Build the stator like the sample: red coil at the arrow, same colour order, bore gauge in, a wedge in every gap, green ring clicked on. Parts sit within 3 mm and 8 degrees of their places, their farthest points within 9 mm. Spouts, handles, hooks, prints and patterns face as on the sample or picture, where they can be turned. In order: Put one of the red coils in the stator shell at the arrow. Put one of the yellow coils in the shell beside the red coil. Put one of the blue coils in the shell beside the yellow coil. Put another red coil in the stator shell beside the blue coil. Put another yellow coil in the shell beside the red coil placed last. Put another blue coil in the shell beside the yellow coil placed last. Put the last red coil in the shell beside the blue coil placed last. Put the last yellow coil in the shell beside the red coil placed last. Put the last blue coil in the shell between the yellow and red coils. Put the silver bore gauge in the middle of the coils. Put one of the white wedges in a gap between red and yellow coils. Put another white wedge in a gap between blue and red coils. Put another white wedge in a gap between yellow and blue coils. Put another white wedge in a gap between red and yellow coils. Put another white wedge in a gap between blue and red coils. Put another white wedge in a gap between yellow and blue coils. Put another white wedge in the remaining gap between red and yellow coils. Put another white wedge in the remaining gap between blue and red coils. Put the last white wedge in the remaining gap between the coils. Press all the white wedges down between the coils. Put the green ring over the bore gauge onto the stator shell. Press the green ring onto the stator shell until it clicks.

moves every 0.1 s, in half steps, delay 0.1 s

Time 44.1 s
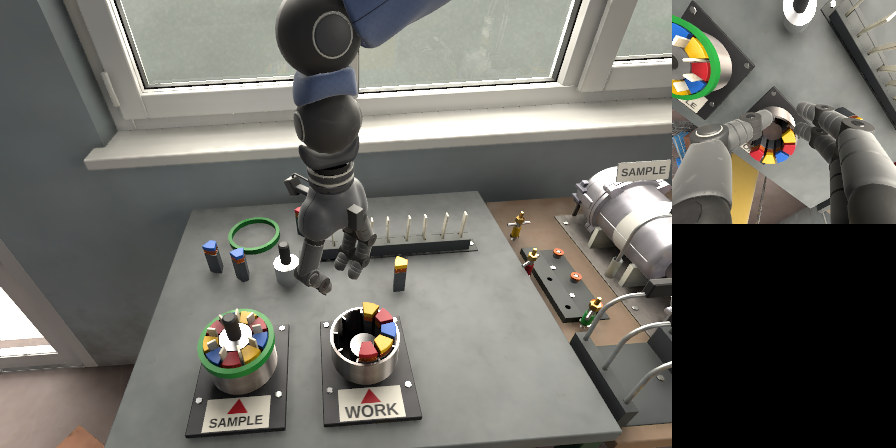C539 R492615362499600502577499564030t500473676i515526678m485526678e585482392

R429496537500576502500
R429496539502576502500e452516492
R427496537500576502500e448516490
R427496537500576502500
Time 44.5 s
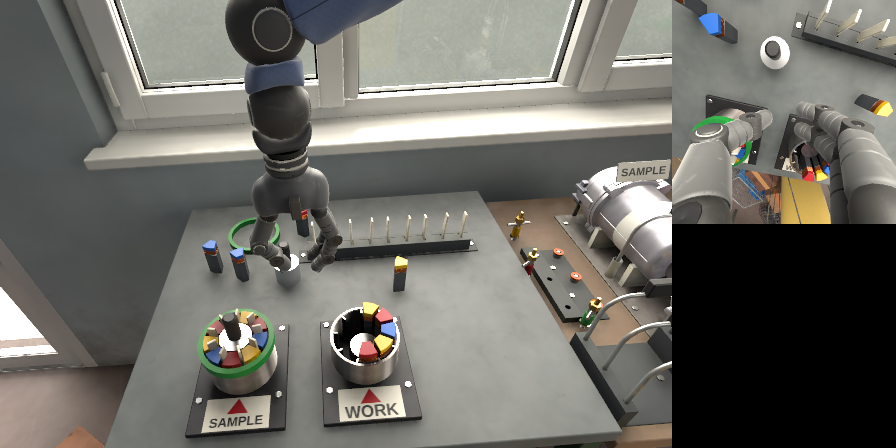C539 R476615371500600501599500511030t500473676i515526678m485526678e574486390

R429498537502576502500
R429498539502576502500
R429498539500576502500
R429496537502576502500
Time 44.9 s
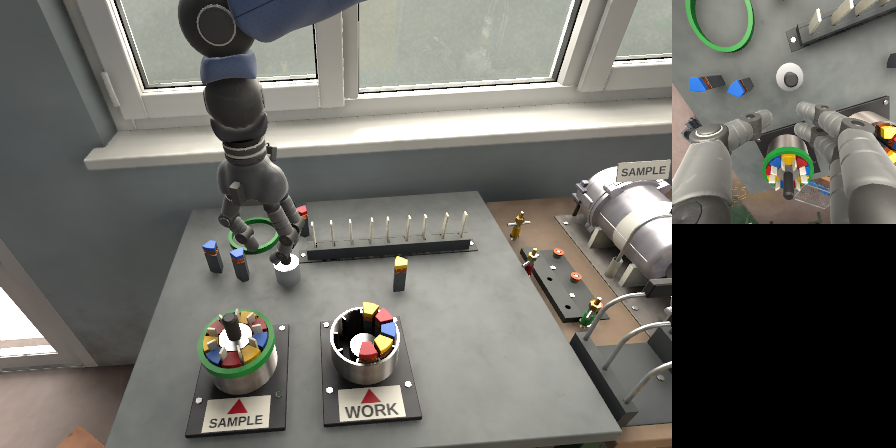C539 R461615380500600500589500455030t500473676i515526678m485526678e563492387

R429496537502576500500e431504477
R429496537502576500500e419478473
R427494539502574502500e421482471
R429494537502574502500e427510469
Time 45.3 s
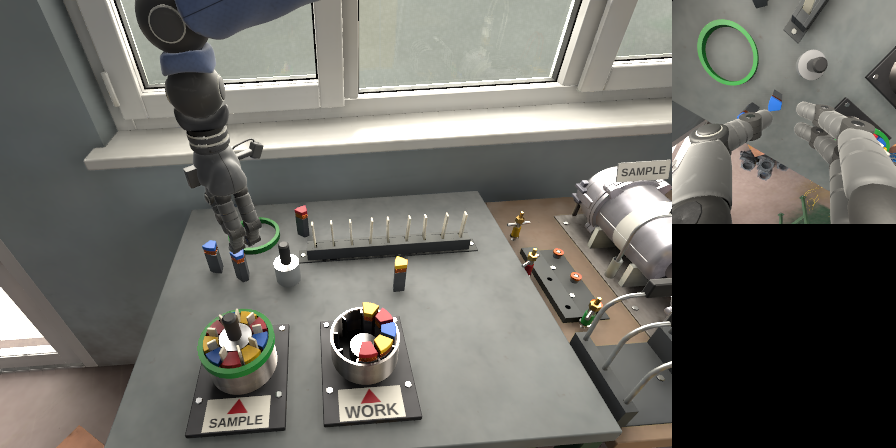C539 R445615388500600500550500414030t500473676i515526678m485526678e547490381

R435496536500572502500e427510467
R443502532500564500500e428506461
R455510526502548500500
R470528513502532502500
